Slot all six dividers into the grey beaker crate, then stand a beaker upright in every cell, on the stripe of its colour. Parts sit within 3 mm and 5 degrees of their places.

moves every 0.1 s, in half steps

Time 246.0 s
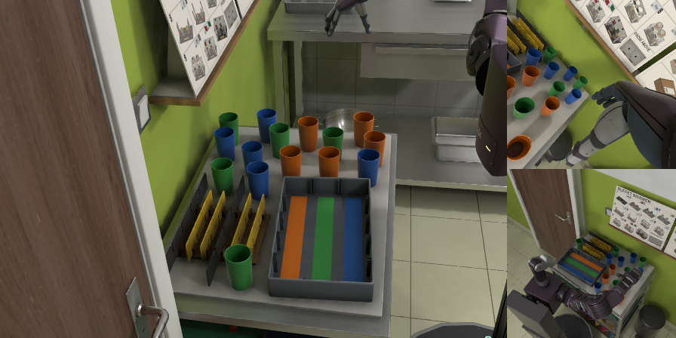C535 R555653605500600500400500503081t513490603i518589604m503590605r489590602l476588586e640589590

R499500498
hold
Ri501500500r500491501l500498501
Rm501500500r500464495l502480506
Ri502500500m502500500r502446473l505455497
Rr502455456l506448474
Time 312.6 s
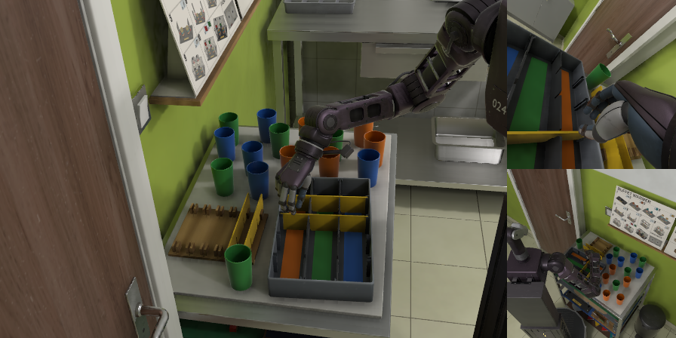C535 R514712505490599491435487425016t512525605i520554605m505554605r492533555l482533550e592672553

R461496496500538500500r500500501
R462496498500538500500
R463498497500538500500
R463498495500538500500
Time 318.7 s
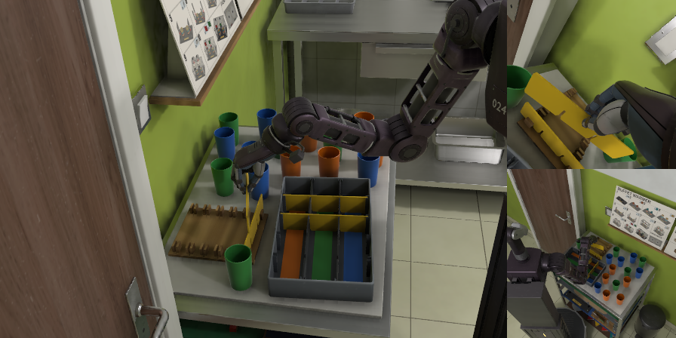C535 R489695501488599499401488495000t512536604i519545605m505545605r492532550l482533545e576682522

R538506487500462500500
R538508487498462501500e523488564
R538510487497460499500e518478576
R538510487497460499500e516478568
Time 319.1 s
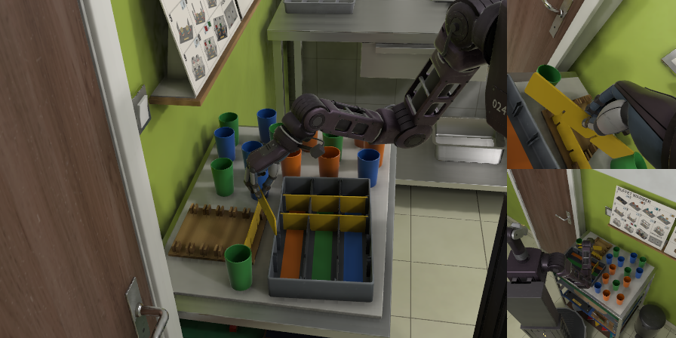C535 R497696499488599495406487469000t512536604i519545605m505545605r492532550l482533545e580680534

R538510487497460499500
R538510487497462499500
R537510485500462500500
R537510485500462500500
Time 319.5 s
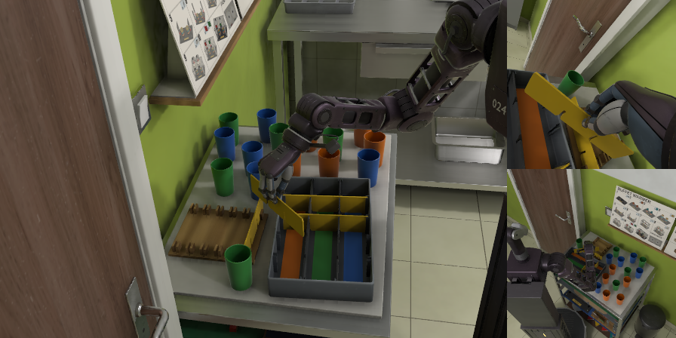C535 R504699496491599491417487445000t512536604i519545605m505545605r492532550l482533545e583676543

R538510487497460499500
R538510487497460499500
R538510487497462499500
R537510485499462498500
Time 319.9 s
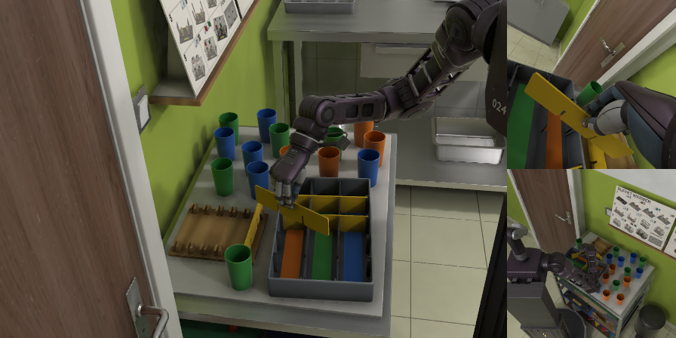C535 R512701494494599488436487425000t512536604i519545605m505545605r492532550l482533545e584672550

R537510485499460498500
R537510485499460498500
R537510485499460498500
R537510485499462498500
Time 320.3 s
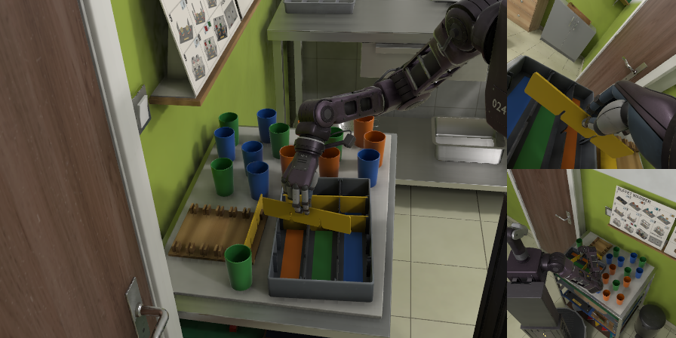C535 R520703491498599486459487410000t512536604i519545605m505545605r492532550l482533545e583668554

R537510485499462498500
R535510486499464498500
R526506490500472500500
R518504492500482500500
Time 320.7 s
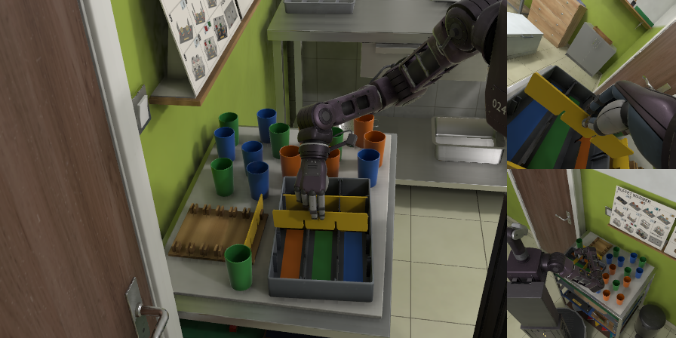C535 R526705489502599486481486403000t512536604i519545605m505545605r492532550l482533545e581667555

R508502494500490500500
R503500496
hold
hold
R502502499501500497500
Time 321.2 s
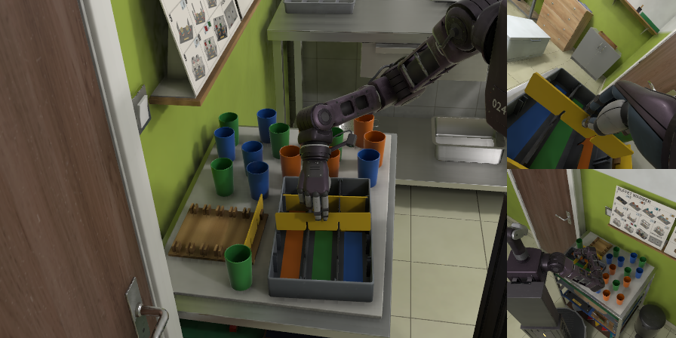C535 R527705488503599486486486402000t512536604i519545605m505545605r492532550l482533545e580667555

R502504499
R502506499
R502508499
R501510497
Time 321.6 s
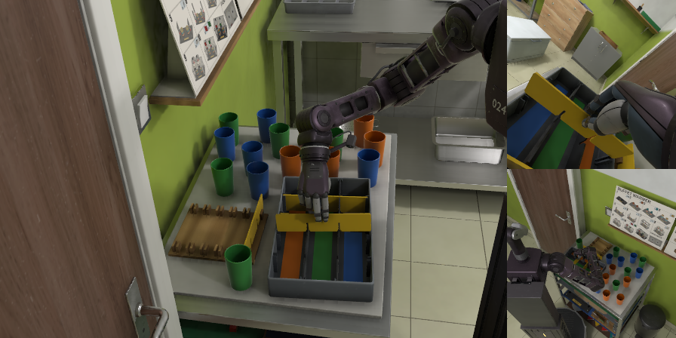C535 R527706488504599486485487402000t512536604i519545605m505545605r492532550l482533545e580667555

R501510497
R499508498
R497508499
R497508499
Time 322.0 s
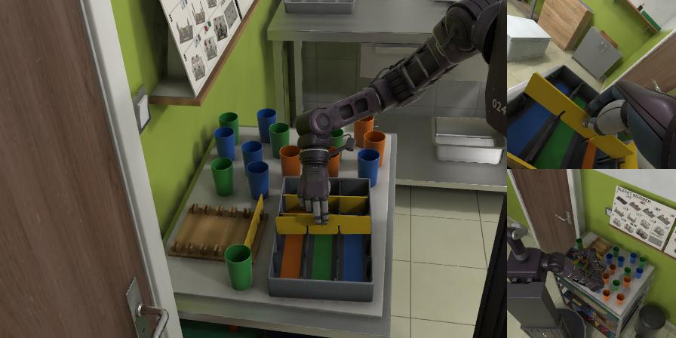C535 R527708488504599486486487402000t512536604i519545605m505545605r492532550l482533545e581667554

R499510498
R501512497
R501514497
hold
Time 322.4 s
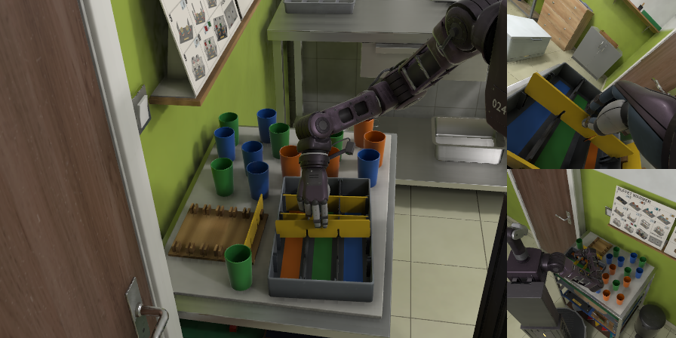C535 R527711488504599486485487402000t512536604i519545605m505545605r492532550l482533545e581668554

hold
hold
R502510499501500502500e508506494
R504520498502500504500
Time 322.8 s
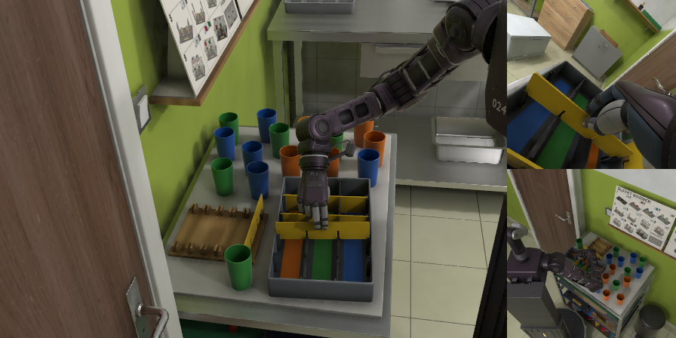C535 R527712488503599486486487402000t512536604i519545605m505545605r492532550l482533545e581669553

R504526498503500505500
R504528498503500505500
R504528498501500506500
R504524498
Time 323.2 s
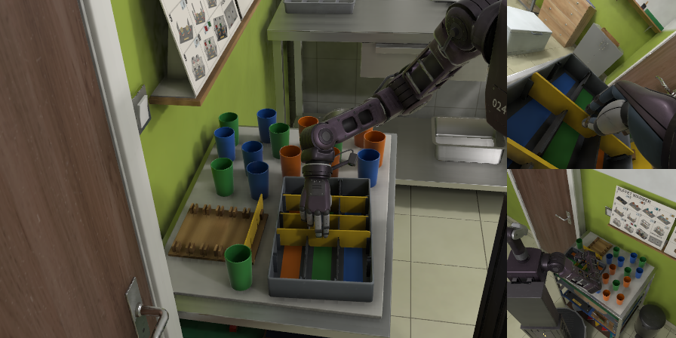C535 R528718488500599487486487402000t512536604i519545605m505545605r492532550l482533545e584670552

R502518499
R502514499501500502500
R501510497
R501506497
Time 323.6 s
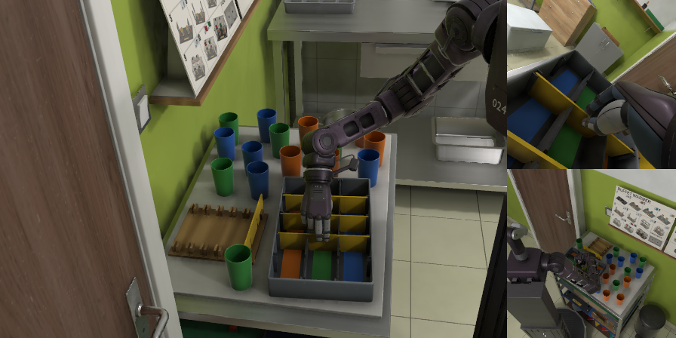C535 R528721488499599487486487402000t512536604i519545605m505546605r492532550l482533545e585671551

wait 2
Rt503518492i498490496m499491495
R499498498t501500500i500499500m500499500
Rt500498500i500502500m500502500
R499496498t500496500i500504500m501504500
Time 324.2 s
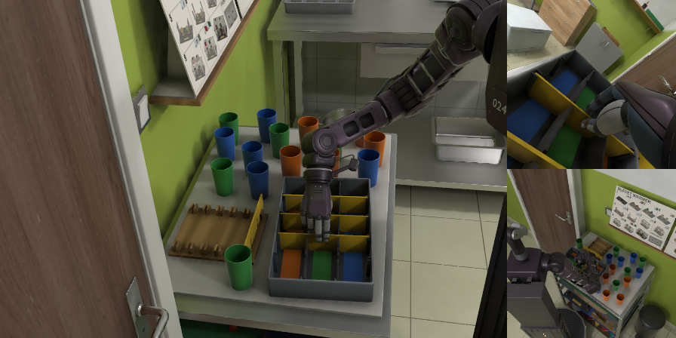C535 R528721488499599487486487402001t512533605i519547606m505547606r492532550l482533545e584671551

R499484498500502500500t500491499i500508499m500508499r500500501l500500501
R496472500500506500500t500490500i500508500m500508500r500500503l500500502
R488466503500518500500t500493500i501505500m500504500
R479468508500530500500t500497500i501501500
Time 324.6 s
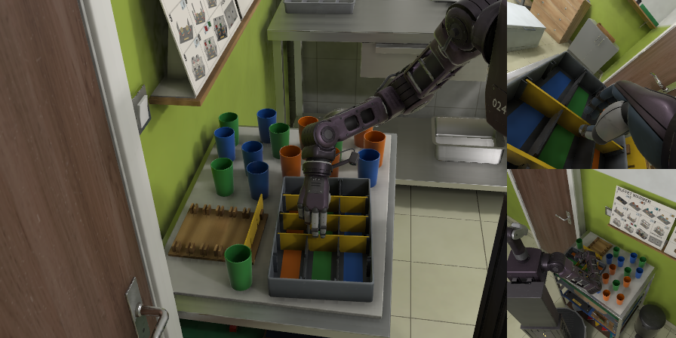C535 R526715489498599487478487403017t512525604i519555606m505554605r492532552l482533546e585670552

R473476508500536500500r499501503l500500501
R470486507500538500500l500500501
R468494508500538500500l500500501
R469496510501538502500r500501501l500500501
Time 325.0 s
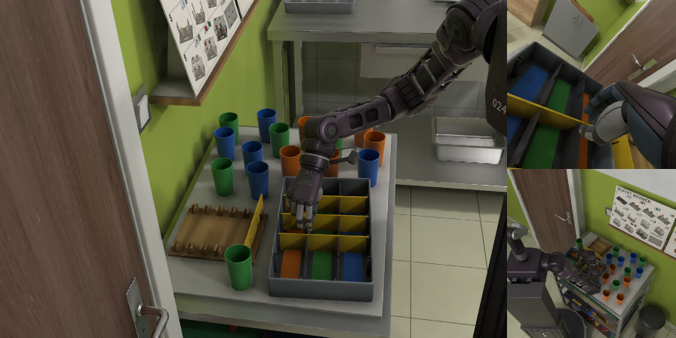C535 R520713491495599488457487411017t512525604i520554605m505554605r491533555l482533548e587671551

R471496509501538502500r500501501l500500501e517522474
R471496509500540500500l500500501
R470496507500540500500l500500501
R470496507503538501500l500500501
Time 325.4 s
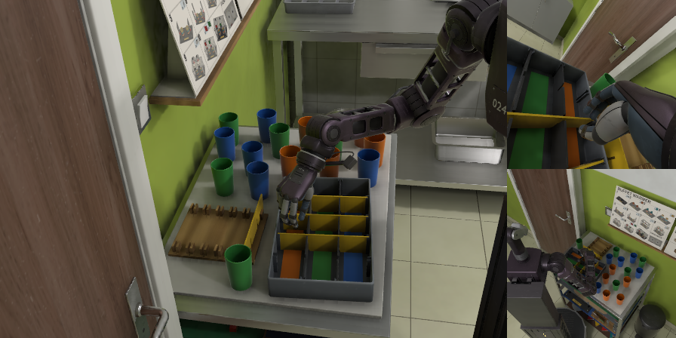C535 R514712493492599490434487426017t512525604i520554605m505554605r492534555l482533549e590676546

R470498507503538501500
R468496508500538500500
R469496510500538500500
R471496509500538500500
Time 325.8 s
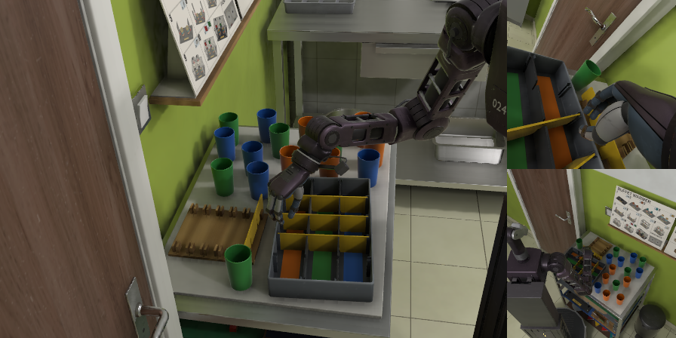C535 R507711496490599493415488449017t512525604i520554605m505554605r491534556l482533549e591680538

R470496507503540501500
R470498507503538501500
R470496507501538502500
R470496507500538500500
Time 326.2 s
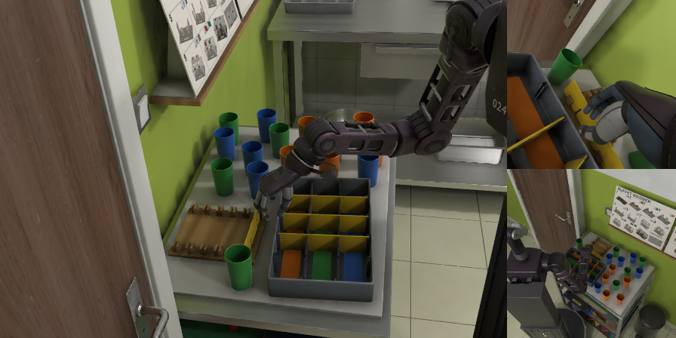C535 R502711498488599496405488470017t512525604i520554605m505554605r491534556l482533549e590684528

R470496507500538500500
R470496507502538499500e480506457
R470496507502538499500e475502470
R468496508500540500500e471498480
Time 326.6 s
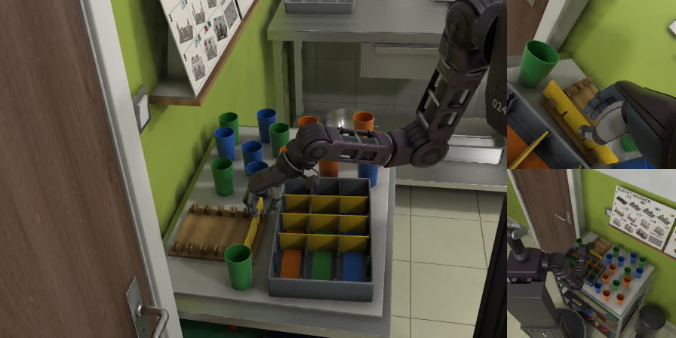C535 R495710500488599500401488496017t512525604i520554605m505554605r491534556l482533549e586685520

R471500509500538500500e470496483
R473504508501534502500e474496477
R480512505501526502500e483498482
R489520501500516500500e489498492
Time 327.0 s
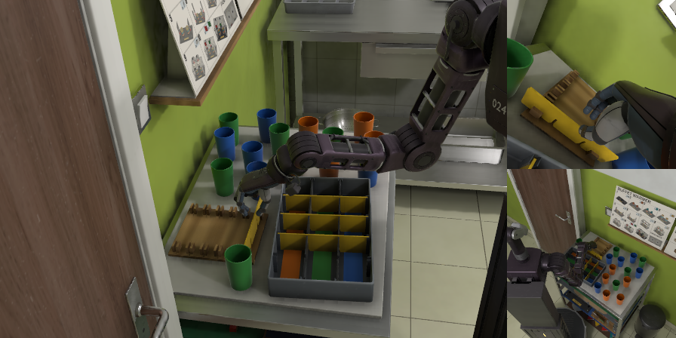C535 R489712502488599503403488521017t512525604i520554605m505554605r491534556l482533549e581684516

R496516500e496500500
Re499500503
hold
hold
hold
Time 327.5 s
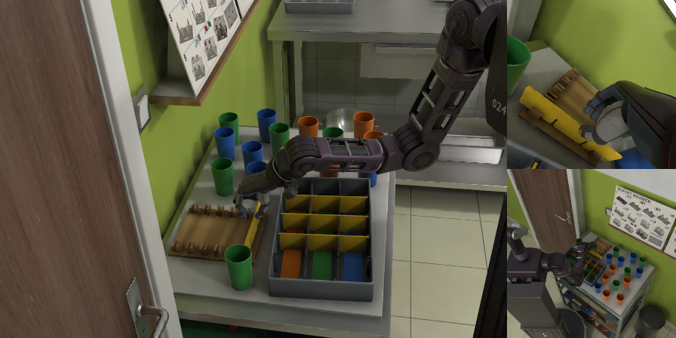C535 R489713502488599503403488523017t512525604i520554605m505554605r491534556l482533549e580684516

R504516500t500503500i500495500m501495500l501499501
R505532502
R504534500t500503500i500495500m500495500
R502522499t500503501i500495500m500495500
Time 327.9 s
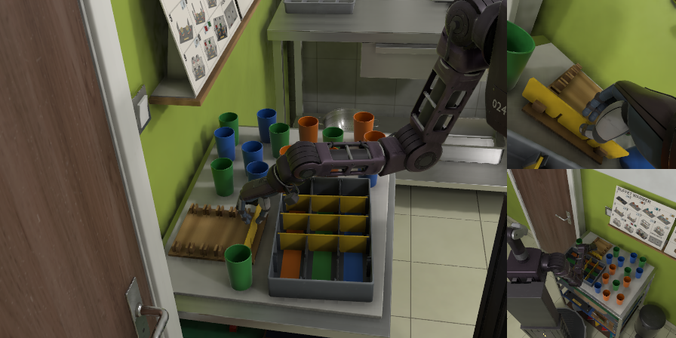C535 R489718502489599503403488522010t512527604i520549605m506549605r491534556l482532550e582685515

R501512497t500503501i500495500m500495500
Rt500504500i500495500m500495500
Rt500506500i500495500m500495500
Rt500506500m500499500
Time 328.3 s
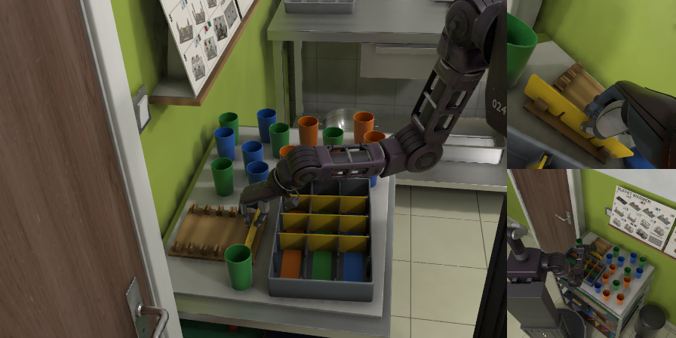C535 R489720502488599503403488522001t512531605i520545606m506545606r491534556l482532550e582685515

R502500499t500502499i500498499m500498499
Rt502514494i498492496m499492495r500500499l500501499
Rt504527485i496485492m498485491r500500497l500500498
Rt505535478i494482490m498482488
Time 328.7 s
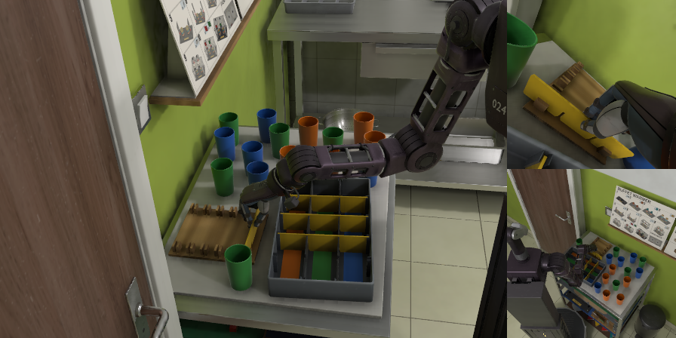C535 R489720502488599503403488522000t513532604i519542606m506543605r492534555l482533549e582685515

Rm498484489l501500498
Rt506534479i497481490m498483489r500500498l501500498
Rr500500498
Rr500498497
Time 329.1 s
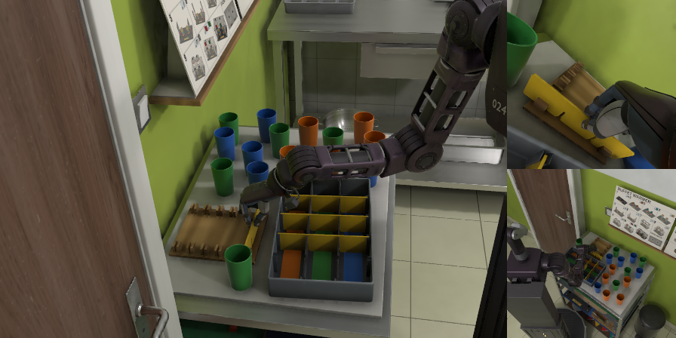C535 R489720502488599503403488522000t512534604i519543605m505543605r492534552l483533547e582685515

hold
hold
hold
hold
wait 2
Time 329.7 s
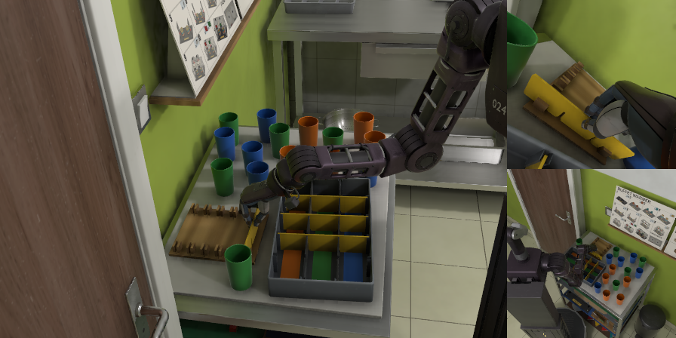C535 R489720502488599503403488522000t512534604i519543606m505543605r492532550l483533546e582685515

hold
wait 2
Re494496520
Re484486551
Re475478574
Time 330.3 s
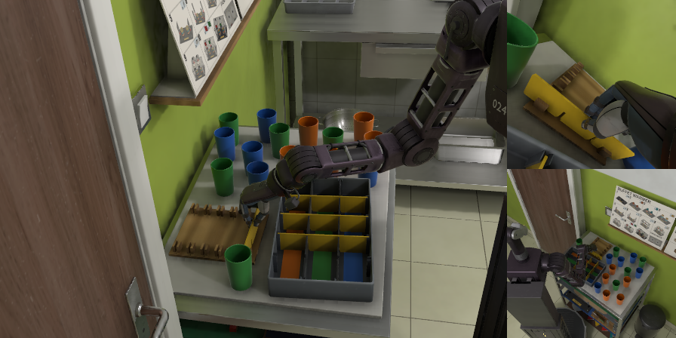C535 R489720502488599503403488522000t512534604i519543606m505543605r492532550l483533546e581684520

Re468470577
R502500499500498500500e463464572
R501498497e461458567
R501498497500500500500e456456561
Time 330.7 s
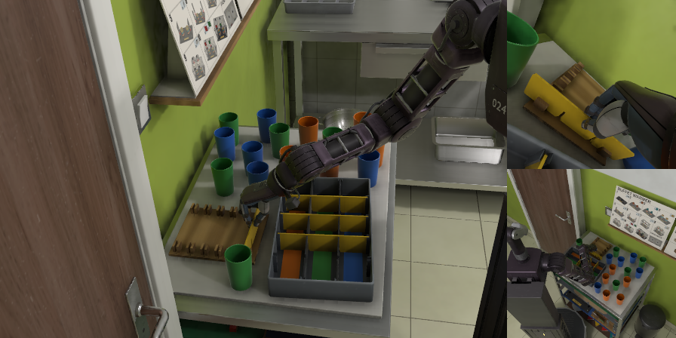C535 R489720502488599503403488522000t512534604i519543606m505543605r492532550l483533546e574677534

R501498497e453452555
Re454450548
Re454448539
R502488499e465458530
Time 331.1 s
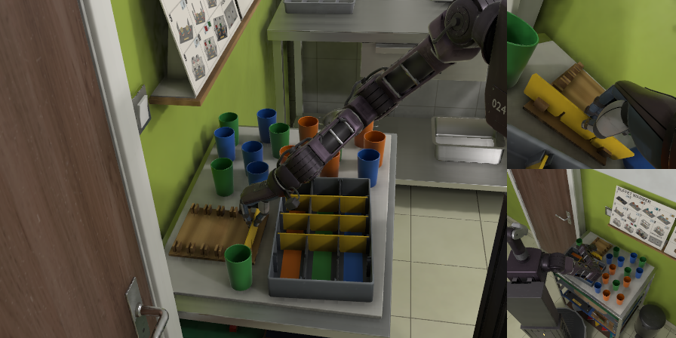C535 R489720502488599503403487522000t512534604i519543606m505543605r492532550l483533546e564667544

R502472499e479472521
R502442499e488476521
R501414497e484470523
R501396497
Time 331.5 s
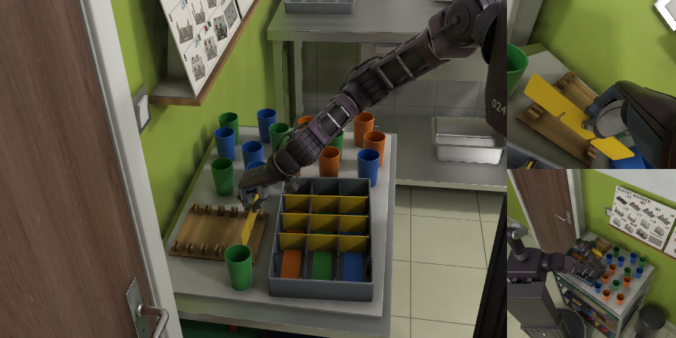C535 R489707502488599503403487522000t512534604i519543606m505543605r492532550l483533546e561661548

R502390495500498500500e469446528
R509400491500488500500e466426540
R519414484500476500500e473426541
R527442478499468498500
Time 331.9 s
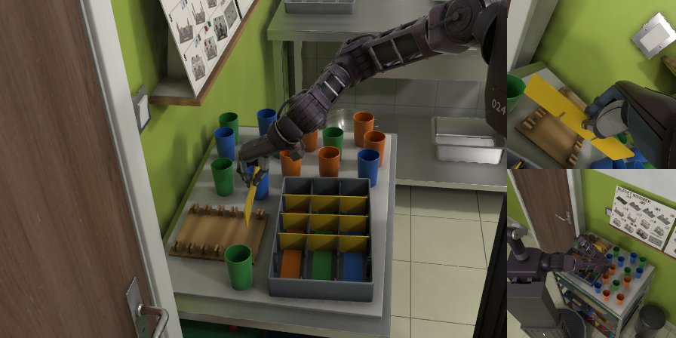C535 R492688500487599502402487512000t512534604i519543606m505543605r492532550l483533546e555649555

R530466475499464498500
R530488475498462501500
R530500475498460501500
R530508475498460501500
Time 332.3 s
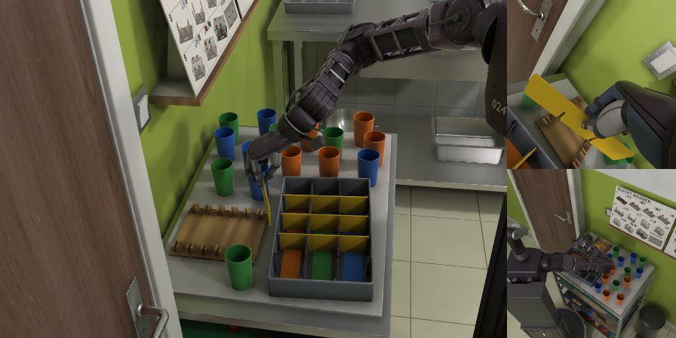C535 R498686495487599498402487485000t512534604i519543606m505543605r492532550l483533546e556644560

R530514475499462498500
R529516473497462499500
R529518473497462499500
R528520474498462501500
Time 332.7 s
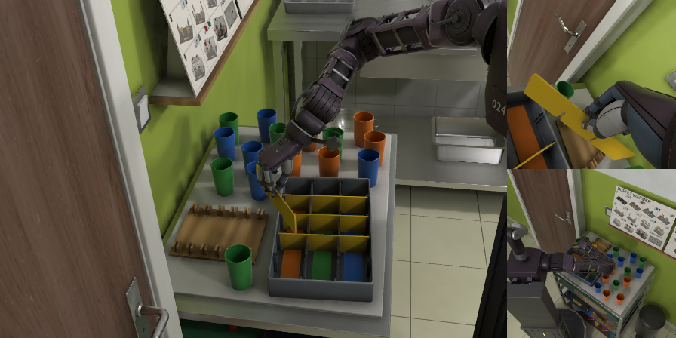C535 R503690490489599493409487460000t512534604i519543606m505543605r492532550l483533546e558641563

R528520476500462500500
R528520476499462498500
R529518473497462499500
R529520473497462499500
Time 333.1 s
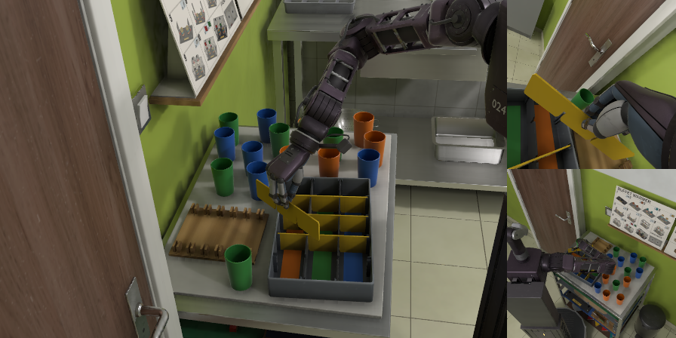C535 R509694485492599490423487438000t512534604i519543606m505543605r492532550l483533546e558640564

R529520473500462500500
R528520474500462500500
R529520473499462498500
R529518473499462498500
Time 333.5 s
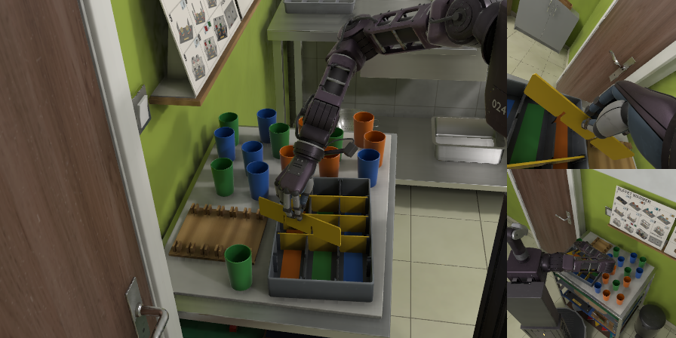C535 R515698480496599488442487419000t512534604i519543606m505543605r492532550l483533546e557640563

R529518473499462498500
R529520473499462498500
R528520474499462498500
R528518474499462498500
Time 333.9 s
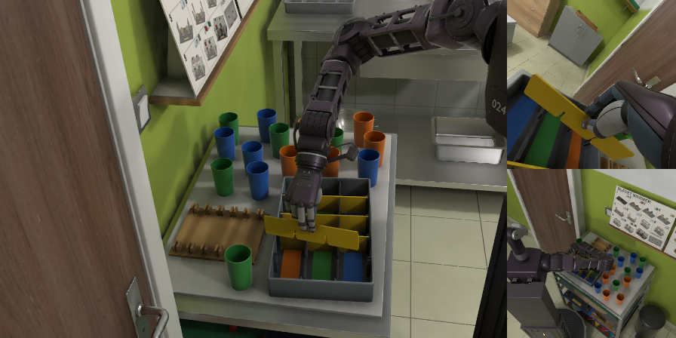C535 R520702476500599486462487408000t512534604i519543606m505543605r492532550l483533546e554640560

R528518476500462500500
R525516477500468500500
R518510483500478500500
R511506490500488500500
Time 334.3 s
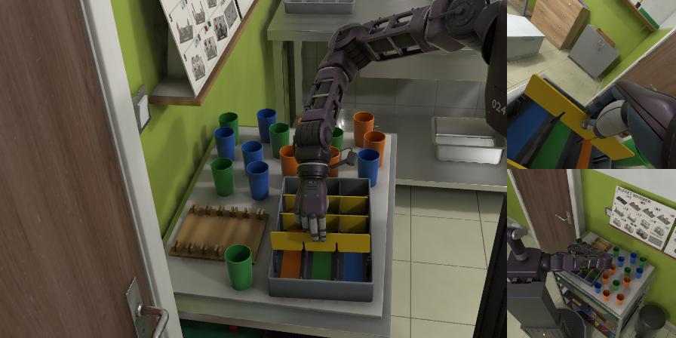C535 R525705471503599486484487402000t512534604i519543606m505543605r492532550l483533546e551642557

R505502496500494500500
hold
R502498499
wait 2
R503500496
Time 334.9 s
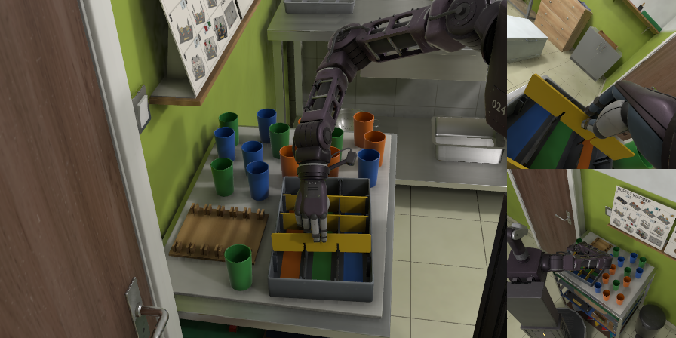C535 R525705471503599486485487402000t512534604i519543606m505543605r492532550l483533546e551642556

R503502496501498497500
R503506496
R501508497500500500500
R504510498
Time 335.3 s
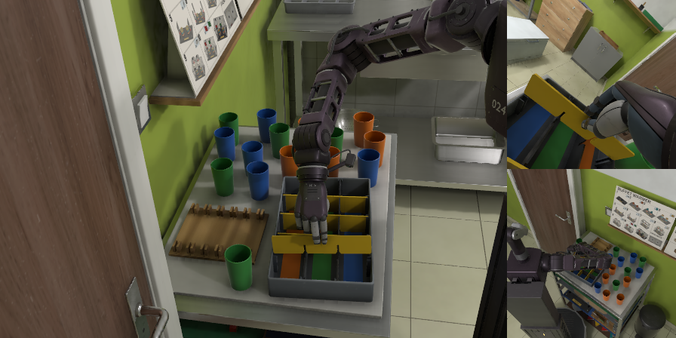C535 R525707471504599487486487402000t512534604i519543606m505543605r492532550l483533546e551643556

R504508498
R501508497
R499508498
R499510498
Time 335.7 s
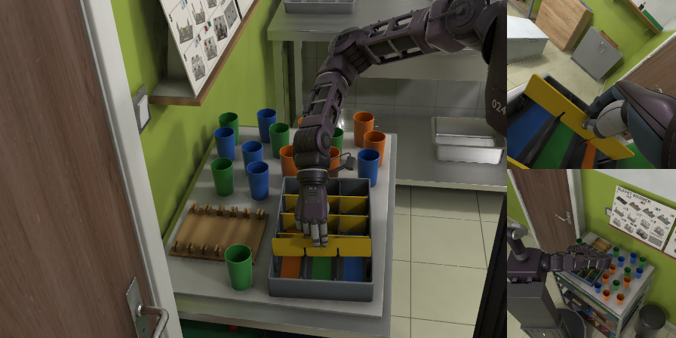C535 R525708471504599486485487402000t512534604i519543606m505543605r492532550l483533546e551644555

R500510500
R502512499
R504512498
hold
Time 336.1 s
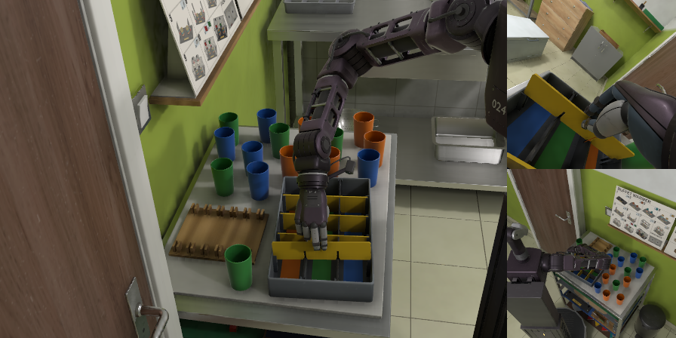C535 R525711471504599487485487402000t512534604i519543606m505543605r492532550l483533546e551645554

R501502497
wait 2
R502500499
R502508499501500502500
R502520499502498504500
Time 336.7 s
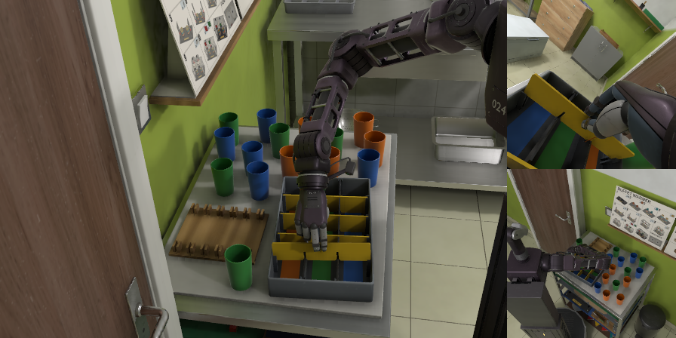C535 R525712471504599487485487402000t512534604i519543606m505543605r492532550l483533546e551645554

R503526496503498505500
R503528496503500505500
R504526498503500505500
R504524498500500504500
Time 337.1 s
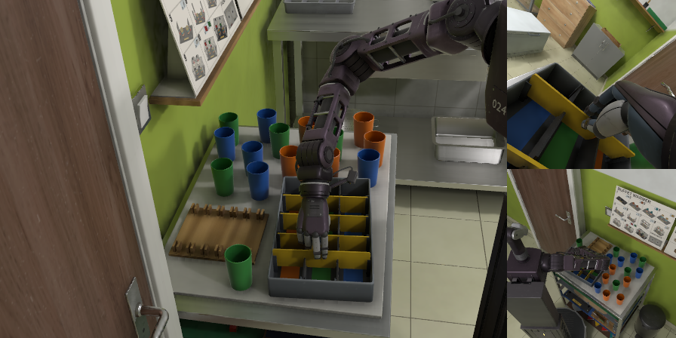C535 R525717471501599488487488402000t512534604i519543606m505543605r492532550l483533546e552648553

R504518498
R502516499501500502500
R502510499
hold
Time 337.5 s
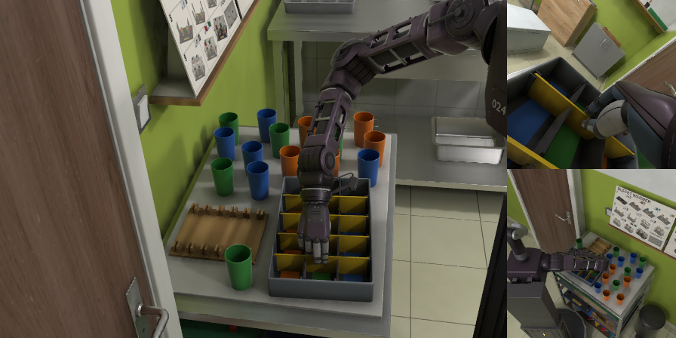C535 R525720471499599488487488402000t512534604i519543606m505543605r492532550l483533546e552650552

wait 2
Rt502518492i498490496m499491495
Rt499500500i500499500m500499500
R501496497t500498500i500502500m500502500
R502494499t500496500i500507501m501504500
R502484499t501491500i500511499m500511500r500500501l500500501
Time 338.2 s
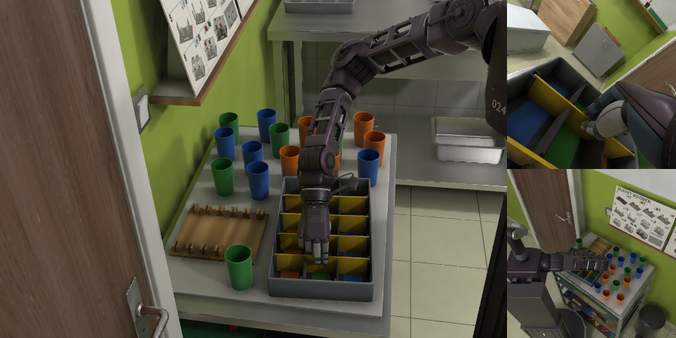C535 R525720471499599488487488402002t512530604i519544606m505545605r492532550l483533546e552649552

R502470504t501477499i500527497m500519499r500501503
R499446522t500469500i500531498m500529500l500500503
R496432548503500501500t500473500i500528499m500524501r500500502
R492446577t500484500m500520500r500500501
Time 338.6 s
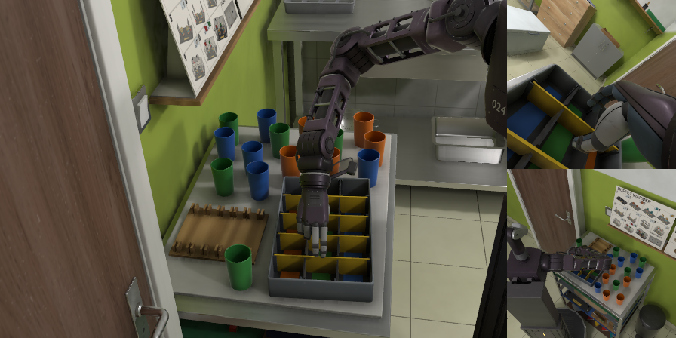C535 R525711476499599489487489402059t513503605i519576605m505572606r492533553l482533549e553643558

R490468597504498498500i500507500r500500501l500500501
R488484607504498498500
R486490611506498499500r500501501
R486492611506498499500
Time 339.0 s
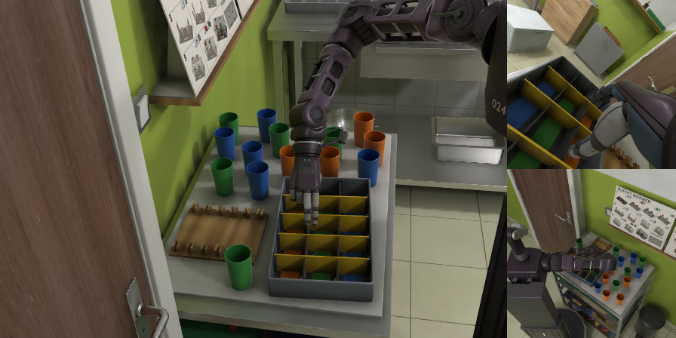C535 R522706497499600492488491401074t513496604i520583605m505582605r492533554l482533550e558630568

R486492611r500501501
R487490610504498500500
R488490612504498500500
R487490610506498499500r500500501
